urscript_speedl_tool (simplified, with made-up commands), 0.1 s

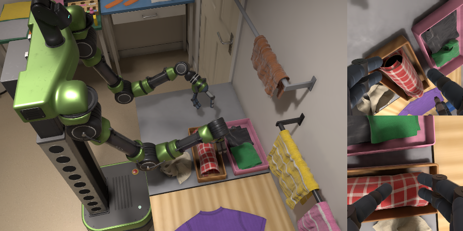R 187 1235 754, 20 98 -9, 16 -12 -98, 34, tips 0 -27 146, 12 25 147, -12 25 147. L 127 1225 1008, 26 88 -40, 84 -41 -35, 61, tips 0 39 145, 12 -39 147, -12 -39 147. Base. Camera 1397, -3 79 61, 100 3 0

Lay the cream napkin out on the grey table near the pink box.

right: speedl(in_tool([-0.063, 0.030, -0.016, 0.13, 0.03, 0.37]), a=5)
right: rq_move(195)
right: set_thumb([0.000, -0.052, 0.020])
right: set_index([0.000, 0.032, 0.010])
right: set_middle([0.000, 0.042, 0.010])
left: speedl(in_tool([-0.054, -0.019, 0.001, 0.14, 0.20, 0.39]), a=5)
left: rq_move(172)
left: set_thumb([0.000, -0.043, 0.000])
left: set_index([0.000, 0.042, 0.000])
left: set_middle([0.000, 0.041, 0.000])
set_base([0.000, 0.000, 0.00])
